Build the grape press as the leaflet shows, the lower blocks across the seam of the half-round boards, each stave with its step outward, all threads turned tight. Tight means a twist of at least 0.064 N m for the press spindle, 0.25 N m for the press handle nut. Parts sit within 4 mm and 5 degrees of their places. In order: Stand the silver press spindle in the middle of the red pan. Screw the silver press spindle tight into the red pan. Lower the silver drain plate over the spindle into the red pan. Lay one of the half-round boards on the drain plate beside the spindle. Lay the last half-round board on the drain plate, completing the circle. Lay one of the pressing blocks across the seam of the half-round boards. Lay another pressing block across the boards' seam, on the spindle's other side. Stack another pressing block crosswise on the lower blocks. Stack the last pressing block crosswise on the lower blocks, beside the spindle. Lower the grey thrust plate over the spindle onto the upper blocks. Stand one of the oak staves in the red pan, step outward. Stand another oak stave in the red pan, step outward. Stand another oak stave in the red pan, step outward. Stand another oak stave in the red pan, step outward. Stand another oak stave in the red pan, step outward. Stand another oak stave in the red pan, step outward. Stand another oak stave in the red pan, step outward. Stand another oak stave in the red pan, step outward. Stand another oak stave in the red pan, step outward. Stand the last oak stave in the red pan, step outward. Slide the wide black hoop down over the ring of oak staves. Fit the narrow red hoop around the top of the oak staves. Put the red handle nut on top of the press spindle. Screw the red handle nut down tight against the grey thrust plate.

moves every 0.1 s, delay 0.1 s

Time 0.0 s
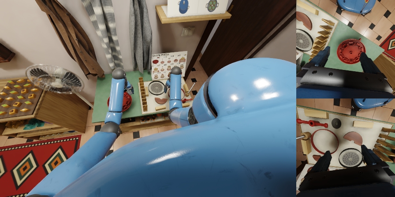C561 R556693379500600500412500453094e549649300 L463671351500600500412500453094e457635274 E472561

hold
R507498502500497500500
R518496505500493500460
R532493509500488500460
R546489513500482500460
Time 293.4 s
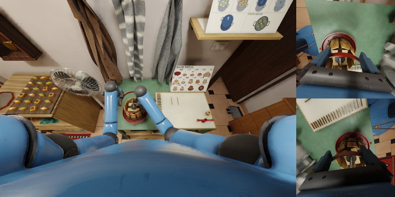C561 R497688340505599511482512402089e540649271 L449688348502599512517488598089e451653264 E500561

R495524501492499504500 L505526498491500500500
R494520501495500503500 L505522499494501499500
R494515501498500502500 L505517499497501499500
R495507501 L505509498
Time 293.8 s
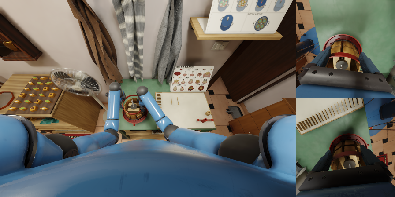C561 R497699340502600500482500402089e540648274 L449699348499600500517500599089e451652269 E500561

R495500501
L505499498
hold
hold
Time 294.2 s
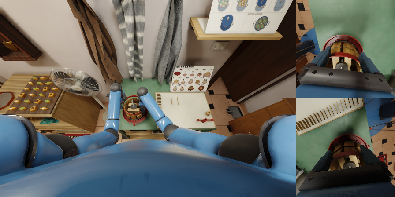C561 R497702340502600499482499402089e540648274 L449702348499600500517501599089e451652269 E500561

R494500502 L504502499
R493503501 L504504498
R493505501 L504507498
R494507501 L504509498
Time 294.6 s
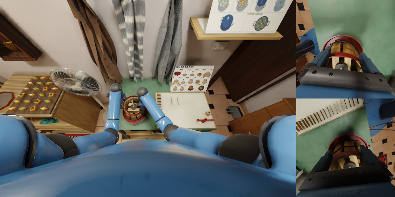C561 R497703340502600499482499402089e540648274 L449703348499600500517500599089e451652269 E500561

R494509501 L505512498
R495512501 L505514498
R495514501 L505516498
R494515501 L505517498
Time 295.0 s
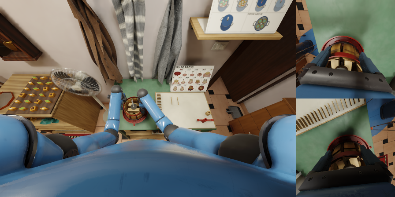C561 R496708340502600499482499402089e540648274 L449708349499600500517500599089e451652269 E500561

R494512501 L505514499
R494507501 L505509499
R494502501 L505504498
hold
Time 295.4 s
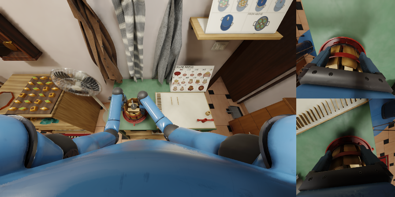C561 R497715340502600499482499402089e540648274 L449714348499600500517501598089e451652269 E500561

hold
hold
R498498501501500502505 L502500499499500498505
R501497500 L498500500
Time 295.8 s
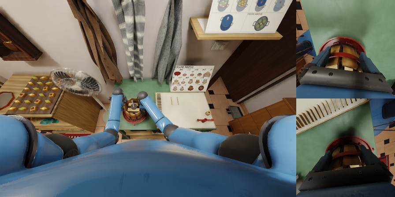C561 R496715340502600499482500402089e540648274 L449715349499600500517500599089e451652269 E500561

R504495500 L495497500
R509492498 L493493500500500500500
R515485497 L490486497500499500500
R524480496500499500500 L486482490500498500500
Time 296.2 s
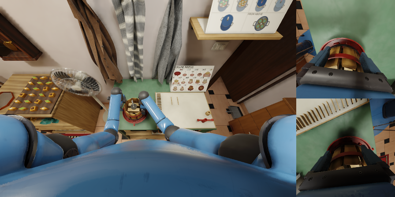C561 R498713340500600500482500402094e542649273 L447713349500600500517500599094e451652269 E500561

R539488494500498500500 L484487472500497501500
R553499492499498500460 L485496454500496501500
R561505491500498500460 L492501443500498500500
R563508491500498500460 L499501439500501500500
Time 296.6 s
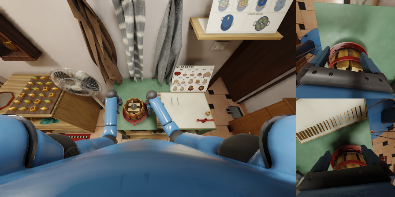C561 R515708337500600500484500401094e550652265 L441708337500600500513500599094e450654257 E500561

R562509491500498499500 L502502442500503500500
R561509491500498499460 L502502448500503500500
R562510492500497499469 L501502461500503500500
R562510493 L500501474
